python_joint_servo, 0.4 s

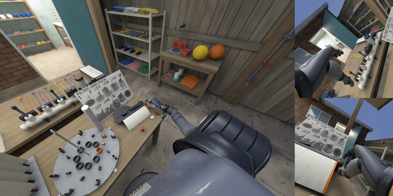R joints 3 26 13 55 138 -47 -109, 553 -422 784, 72 34 -61, 64 2 77, 25, tips 15 19 125, 15 74 125, 6 43 75, -10 40 66, -21 39 60. L joints 62 39 -33 76 61 -53 -18, 749 290 1155, 50 -4 -87, -75 49 -45, 96, tips 15 12 123, 21 -106 124, 4 -106 125, -13 -107 122, -28 -104 102. Torso joints 750. Base. Head -40 46. Camera 112 -52 1463, 53 -45 -72, -64 -77 0
right.servo_j([0.053, 0.451, 0.221, 0.967, 2.403, -0.821, -1.900])
right.gripper.move(0.025)
right.move_thumb(0.015, 0.019, 0.125)
right.move_index(0.015, 0.074, 0.125)
right.move_middle(0.006, 0.043, 0.075)
right.move_ring(-0.010, 0.040, 0.066)
right.move_little(-0.021, 0.039, 0.060)
left.servo_j([1.086, 0.689, -0.580, 1.321, 1.070, -0.927, -0.322])
left.gripper.move(0.096)
left.move_thumb(0.015, 0.012, 0.123)
left.move_index(0.021, -0.106, 0.124)
left.move_middle(0.004, -0.106, 0.125)
left.move_ring(-0.013, -0.107, 0.122)
left.move_little(-0.028, -0.104, 0.102)
torso.move(0.750)
base.move(0.000, 0.000, 0.000)
head.move(-0.699, 0.803)

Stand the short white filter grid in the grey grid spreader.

right.servo_j([0.131, 0.425, 0.212, 0.857, 2.387, -0.850, -1.949])
right.move_thumb(0.015, 0.020, 0.124)
right.move_index(0.015, 0.075, 0.125)
right.move_ring(-0.010, 0.040, 0.067)
right.move_little(-0.021, 0.038, 0.060)
